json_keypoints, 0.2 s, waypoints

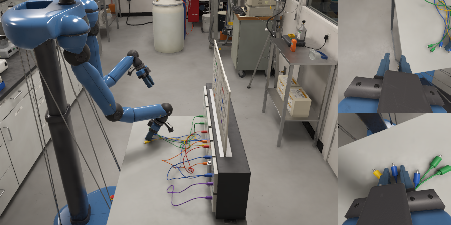R 370 11 18, -48 13 -87, 28 96 -1, 28. L 407 353 202, 45 -20 -87, -42 -91 -1, 28. Base. Camera 366 -1627 1094, 7 87 -49, 100 -9 -3
{"right": {"points": [427.8, -5.1, 121.6, 363.4, -11.7, 17.8, 376.7, 34.0, 17.5]}, "left": {"points": [353.0, 377.1, 306.5, 397.4, 331.1, 202.2, 417.5, 374.3, 202.6]}, "base": [0.0, 0.0, 0.000]}

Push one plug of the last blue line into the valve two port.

{"right": {"points": [427.4, -5.2, 121.5, 367.0, 1.4, 17.5, 372.6, 20.6, 17.4]}, "left": {"points": [352.9, 377.0, 306.6, 397.3, 331.0, 202.3, 417.4, 374.1, 202.7]}, "base": [0.2, -0.1, 0.000]}
